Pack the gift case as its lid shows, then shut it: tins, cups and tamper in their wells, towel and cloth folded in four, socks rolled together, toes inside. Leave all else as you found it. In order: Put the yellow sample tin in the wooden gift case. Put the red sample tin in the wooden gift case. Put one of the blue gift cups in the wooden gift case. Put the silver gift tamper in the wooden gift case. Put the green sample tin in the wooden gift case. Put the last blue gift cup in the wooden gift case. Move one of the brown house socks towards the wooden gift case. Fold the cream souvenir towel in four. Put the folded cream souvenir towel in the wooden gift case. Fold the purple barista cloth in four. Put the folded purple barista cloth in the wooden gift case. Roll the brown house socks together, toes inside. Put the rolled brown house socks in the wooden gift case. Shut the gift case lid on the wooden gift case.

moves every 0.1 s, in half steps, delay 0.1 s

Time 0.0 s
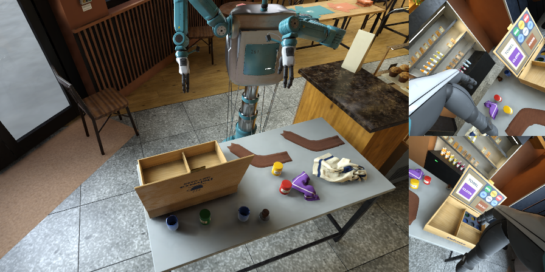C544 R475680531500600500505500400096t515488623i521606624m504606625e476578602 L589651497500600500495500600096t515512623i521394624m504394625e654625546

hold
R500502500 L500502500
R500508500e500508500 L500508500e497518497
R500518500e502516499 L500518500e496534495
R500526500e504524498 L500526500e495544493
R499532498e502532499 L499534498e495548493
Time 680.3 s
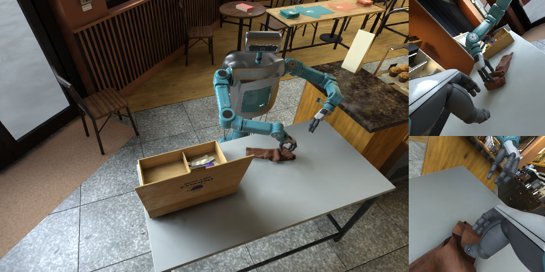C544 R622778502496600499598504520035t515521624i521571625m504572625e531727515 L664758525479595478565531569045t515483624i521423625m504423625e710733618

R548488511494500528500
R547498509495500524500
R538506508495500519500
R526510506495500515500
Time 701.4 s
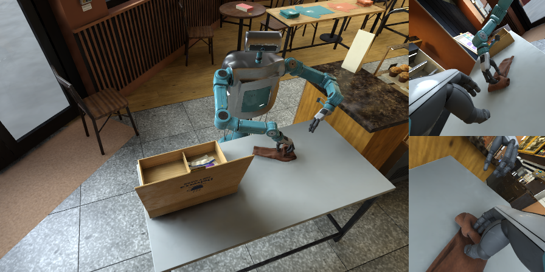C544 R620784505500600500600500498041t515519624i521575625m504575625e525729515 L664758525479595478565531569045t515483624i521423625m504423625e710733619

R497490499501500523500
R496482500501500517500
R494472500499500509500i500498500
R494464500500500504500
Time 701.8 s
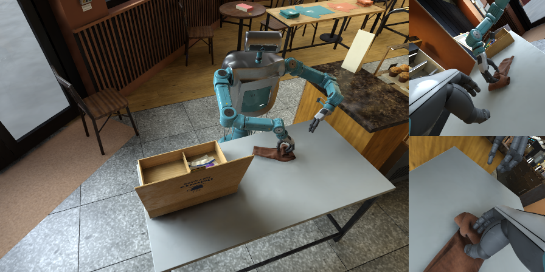C544 R618782505484599501599516498040t515519624i521575626m504575626e532724514 L664758525479595478565531569045t515483624i521423625m504423625e710733619

R496460500500500504500i500500499m500500499
R498460501500500506500
R503464501i500501500e509470496
R504474500499500503500e510478498
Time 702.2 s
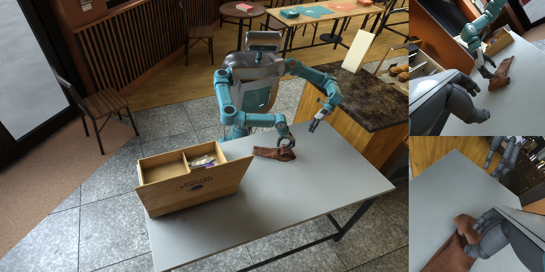C544 R617773505479598500598521498040t515519624i521574625m504574625e533719513 L664758525479595478565531569045t515483624i521423625m504423625e710733619

R504488498501500502500
hold
R500502500
Ri500499500
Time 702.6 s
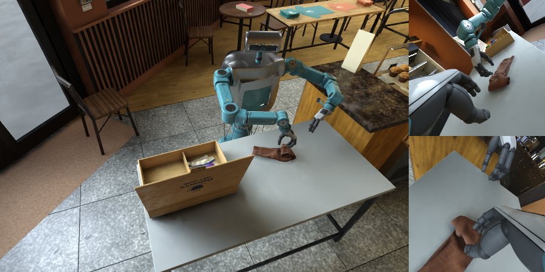C544 R618770505478597501597522498040t515519624i521574626m504575625e534716513 L664758525479595478565531569045t515483624i521423625m504423625e710733619

R506500498499502498500t500505500i500495500m500496500
R513500495498506496500
R527502493500510496500m500496500
R538506493500512494500t500503499i500497499m500499500
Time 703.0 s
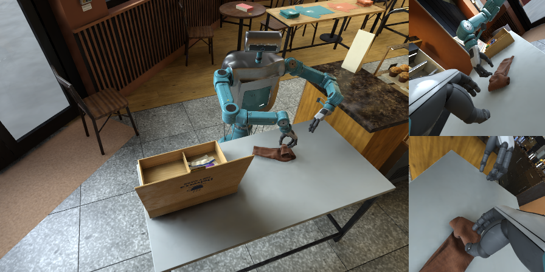C544 R619770504479598501598521496033t515523624i521571626m504572625e535716513 L664758525479595478565531569045t515483624i521423625m504423625e710733619

R541510494498514490500t500508498i500493498m500498499
R534516494498514490500t500501500i500498500m500499500
R526524494498510490500t500506499i500496499m500498499
R520532496498504490500t500496501i500504501m500500501
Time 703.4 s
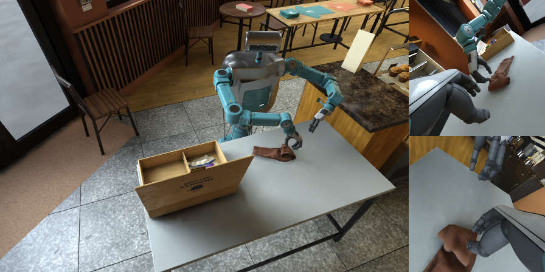C544 R628773503485599502598515485025t515528623i521566625m504569625e540718514 L664758525479595478565531569045t515483624i521423625m504423625e710733619

R513536499499502492500
R506536500500500494500
R502532499500500494500
R499528498498500494500
